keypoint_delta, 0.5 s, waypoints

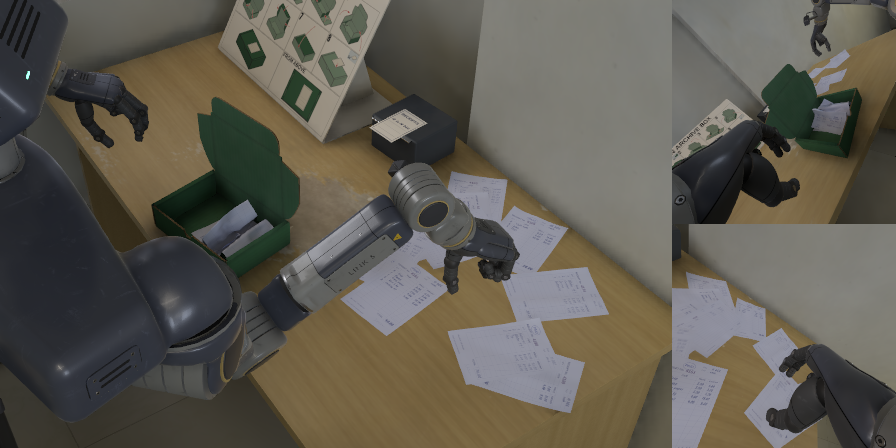R 205 948 934, 0 100 -1, 90 0 44, 56, tips 15 11 125, 23 82 126, 6 82 125, -10 40 66, -21 39 60. L -361 924 1248, 31 95 1, -95 31 -4, 40, tips 15 -19 124, 24 -74 126, 6 -74 125, -10 -40 66, -21 -39 60. Base. Camera 1060, 0 67 74, 100 0 0

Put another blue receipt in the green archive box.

R552525474490500520512499481t500500500i500500500r500500500l501500499 L500500500496501500504498500t500499500i500500500m500500501r500499500l500500500 B500500500
